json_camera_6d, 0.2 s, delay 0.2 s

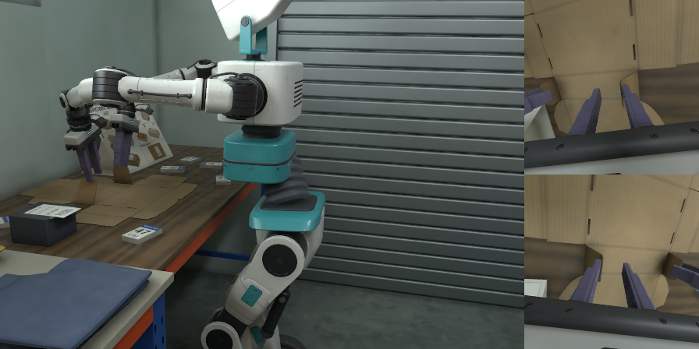R -505 -42 1674, -9 99 -4, -21 -6 -98, 40. L -544 -2 1514, 4 85 52, -23 51 -83, 40. Base. Camera 483, 3 -97 -25
{"right": {"position": [-0.505, -0.042, 1.674], "rotation": [0.973, 0.083, -0.215, -0.211, -0.063, -0.976], "gripper": 0.040}, "left": {"position": [-0.544, -0.002, 1.514], "rotation": [0.973, 0.083, -0.215, -0.226, 0.515, -0.827], "gripper": 0.040}, "base": [0.000, 0.000, 0.000]}

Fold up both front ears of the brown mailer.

{"right": {"position": [-0.430, -0.059, 1.708], "rotation": [0.973, 0.081, -0.216, -0.222, 0.060, -0.973], "gripper": 0.040}, "left": {"position": [-0.494, 0.006, 1.449], "rotation": [0.974, 0.081, -0.214, -0.228, 0.408, -0.884], "gripper": 0.040}, "base": [0.000, 0.000, 0.000]}
